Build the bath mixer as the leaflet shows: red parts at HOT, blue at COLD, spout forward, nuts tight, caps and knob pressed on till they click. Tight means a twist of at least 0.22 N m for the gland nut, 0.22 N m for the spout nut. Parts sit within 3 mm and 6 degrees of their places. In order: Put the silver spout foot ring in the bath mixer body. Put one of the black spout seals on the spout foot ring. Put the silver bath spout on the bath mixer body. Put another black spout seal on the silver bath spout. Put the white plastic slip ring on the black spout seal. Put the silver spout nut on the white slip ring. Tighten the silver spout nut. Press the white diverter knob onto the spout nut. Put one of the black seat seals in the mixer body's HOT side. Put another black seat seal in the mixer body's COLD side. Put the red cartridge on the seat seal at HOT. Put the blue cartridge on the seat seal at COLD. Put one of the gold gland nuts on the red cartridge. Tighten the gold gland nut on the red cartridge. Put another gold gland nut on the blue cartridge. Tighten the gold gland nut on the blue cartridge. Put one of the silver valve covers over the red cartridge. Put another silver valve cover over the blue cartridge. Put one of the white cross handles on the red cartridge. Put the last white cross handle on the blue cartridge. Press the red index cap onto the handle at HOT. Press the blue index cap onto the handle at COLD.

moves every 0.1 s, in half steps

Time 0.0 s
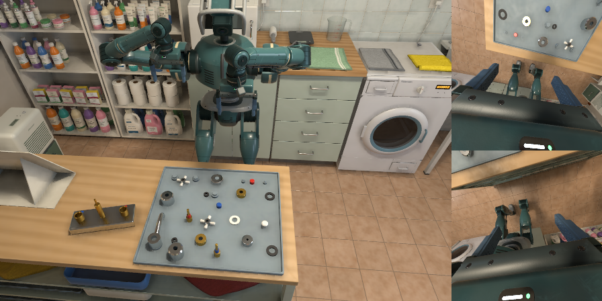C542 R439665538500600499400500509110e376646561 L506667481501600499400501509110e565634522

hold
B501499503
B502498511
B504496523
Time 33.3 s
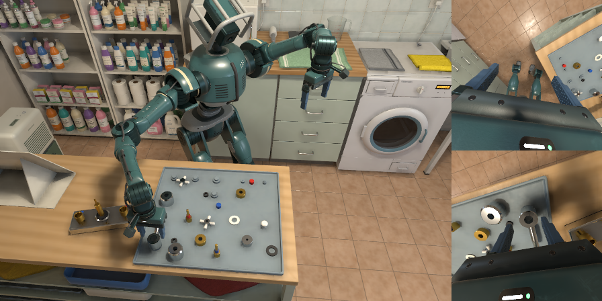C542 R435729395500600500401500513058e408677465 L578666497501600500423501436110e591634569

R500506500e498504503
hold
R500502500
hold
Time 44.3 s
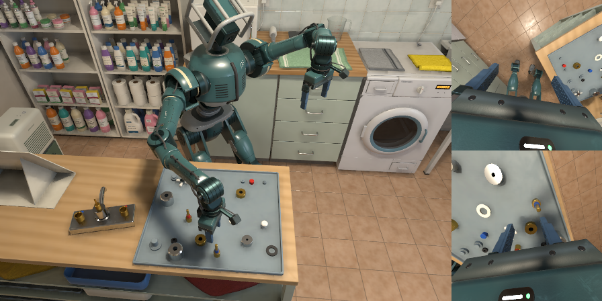C542 R486725394500600500465500406054e442679455 L578666497501600500423501436110e591634569

B504504500
B509510501
B516517502
B522523502
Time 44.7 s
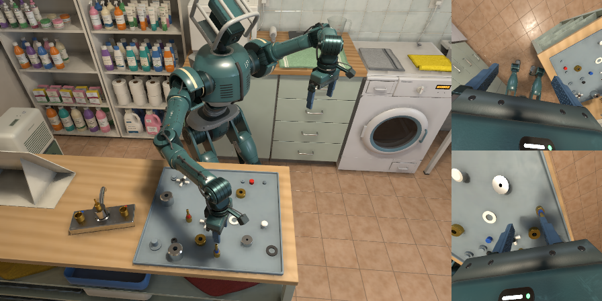C542 R494725394500600500465500406054e447679454 L586666497501600500424501435110e596634569

B526527502
B529531503
B531533503
B532534503
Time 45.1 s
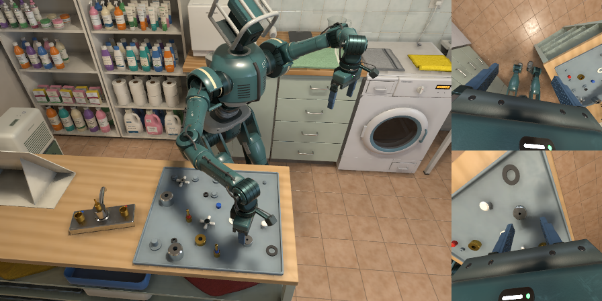C542 R514725393500600500466500406054e466679453 L605667497501600500424501435110e615634569

B532533503
B530531503
B526528502
B522523502
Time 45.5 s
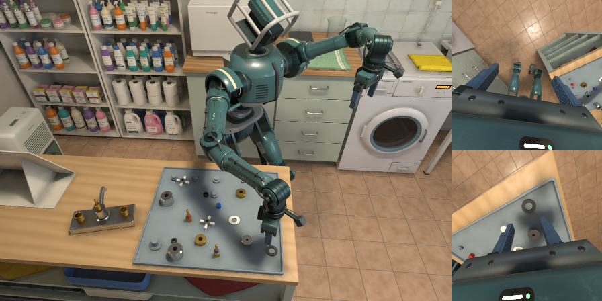C542 R534725392500600500467500406054e487679452 L624667497501600500425501434110e634634569

B516517501
B510510501
hold
hold
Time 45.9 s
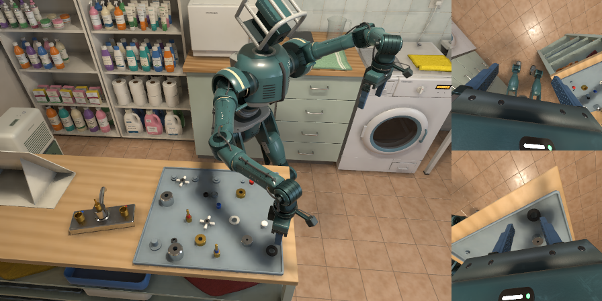C542 R540725392500600500467500406054e494679451 L630667497501600500425500434110e641634568

hold
hold
hold
R482508491
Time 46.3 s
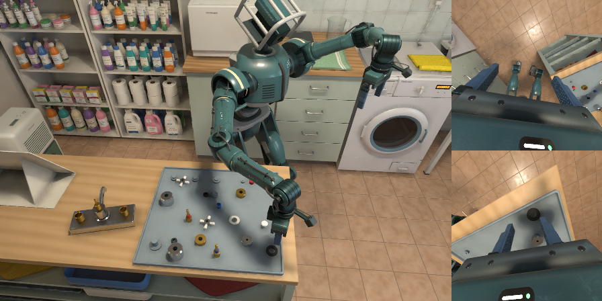C542 R539725392500600500467500406054e494679451 L630667497501600500425501434110e640634568

R465520480
R471542485
R489562494
R498568499
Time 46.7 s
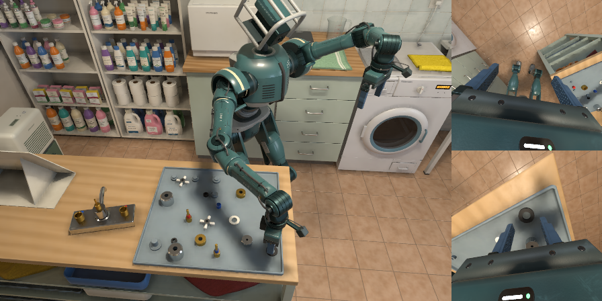C542 R534736389500600500467500406054e493682451 L630667497501600500425501434110e641634568

R500560500
R500546500
R500528500
R500514500
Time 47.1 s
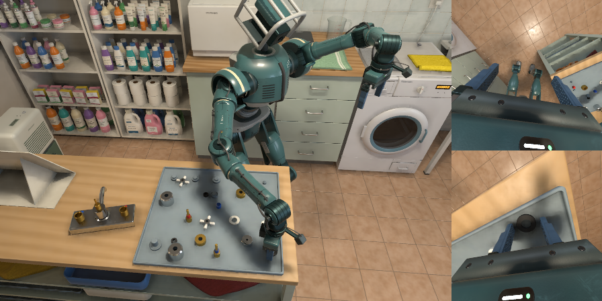C542 R534745389500600500467500406054e493686452 L630667497501600500425501434110e641634568

hold
hold
hold
R498500499500500500470
hold
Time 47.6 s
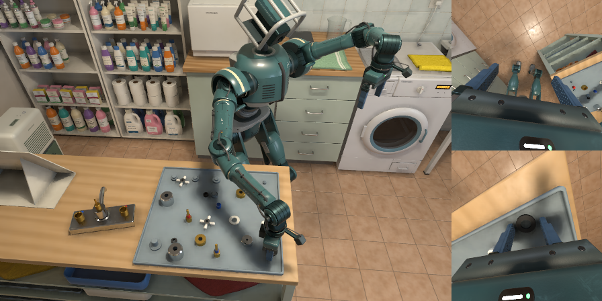C542 R534745389500600500467500406048e493687452 L630667497501600500425501434110e641634568

R500500500
hold
hold
hold
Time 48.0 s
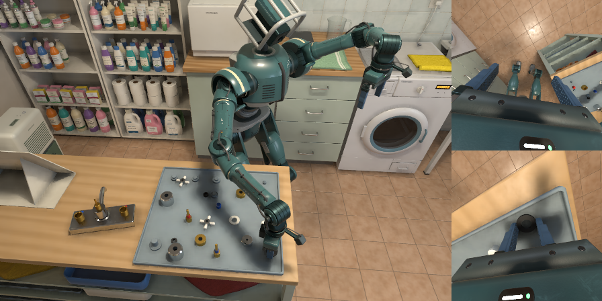C542 R534745389500600500467500406038e493687452 L630667497501600500425501434110e641634568

R497488500
R496466502
R477452507500506500500
R442450516500516500500
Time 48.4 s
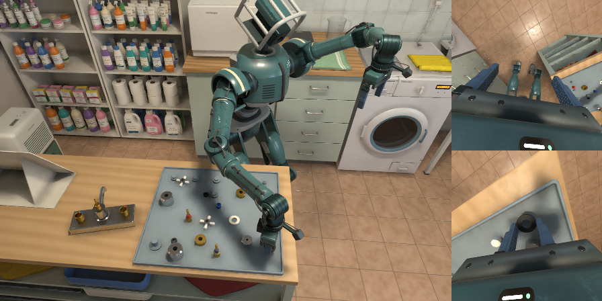C542 R530737390500600500464500407038e490685452 L630667497501600500425501434110e641634568

R413460523500524500500
R404470529500528500500e400480523
R402476527501528498500
R402478527503528500500
